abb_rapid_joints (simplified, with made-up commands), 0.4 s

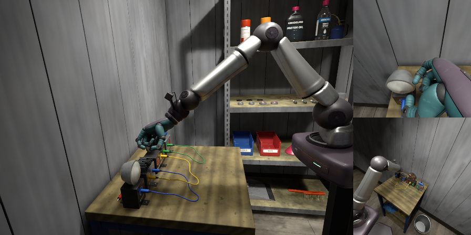R joints 23 39 21 88 46 11 -12, 714 14 182, 26 60 -75, 89 -45 -5, 12, tips 18 28 107, 18 66 108, 6 43 74, -10 40 66, -22 39 59. Torso joints 699. Base. Camera 625 691 498, -3 -96 -29, -100 5 -7
MoveAbsJ [23.0,39.5,21.4,88.4,45.9,11.0,-12.2], v10, fine, tool0;
g_MoveTo 12.2;
Set_thumb [17.8,27.7,106.6];
Set_index [17.7,66.4,107.6];
Set_middle [6.2,43.4,74.5];
Set_ring [-9.6,39.9,65.7];
Set_little [-21.6,39.0,59.3];
Set_torso [699.4];
Set_base [0.0,0.0,0.0];

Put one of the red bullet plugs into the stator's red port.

MoveAbsJ [17.5,53.6,14.3,55.1,30.2,47.1,-17.9], v400, fine, tool0;
g_MoveTo 14.1;
Set_thumb [16.8,26.3,106.6];
Set_index [16.7,67.5,107.6];
Set_middle [6.2,43.5,74.2];
Set_ring [-9.6,40.4,65.8];
Set_little [-21.5,39.1,59.4];
Set_base [-0.2,0.0,0.0];
